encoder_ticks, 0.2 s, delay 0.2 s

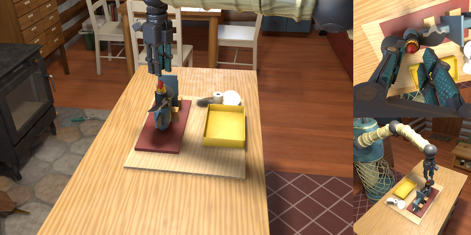R joints 117 -3 -59 53 51 -86 9, 922 -522 266, 0 1 -100, -77 -64 0, 32. Torso joints 599. Camera 1005 481 720, -11 -83 -54, -99 14 -2
3382,2016,1377,2654,2629,1072,2149,32,599

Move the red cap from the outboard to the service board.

3382,2015,1380,2661,2632,1081,2146,32,599
